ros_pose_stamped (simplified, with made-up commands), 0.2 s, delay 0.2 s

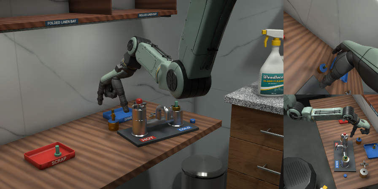R 600 -312 101, 0 0 -100, 98 -17 0, 83, tips 19 -13 147, 20 125 148, 8 52 91, -13 48 79. Camera -122 720 517, 48 -83 -29, -87 -49 -1
pose: {position: {x: 0.5999, y: -0.3116, z: 0.1007}, orientation: {x: 0.766, y: 0.642, z: 0.002, w: 0.002}}
gripper: {position: 0.0827}
thumb: {thumb_x: 0.0194, thumb_y: -0.0133, thumb_z: 0.1474}
index: {index_x: 0.0200, index_y: 0.1247, index_z: 0.1483}
middle: {middle_x: 0.0080, middle_y: 0.0523, middle_z: 0.0906}
ring: {ring_x: -0.0133, ring_y: 0.0483, ring_z: 0.0792}

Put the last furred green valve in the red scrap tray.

pose: {position: {x: 0.5912, y: -0.3168, z: 0.1131}, orientation: {x: 0.765, y: 0.644, z: 0.002, w: 0.002}}
gripper: {position: 0.0750}
thumb: {thumb_x: 0.0193, thumb_y: -0.0088, thumb_z: 0.1484}
index: {index_x: 0.0190, index_y: 0.1137, index_z: 0.1498}
middle: {middle_x: 0.0078, middle_y: 0.0525, middle_z: 0.0895}
ring: {ring_x: -0.0133, ring_y: 0.0482, ring_z: 0.0793}
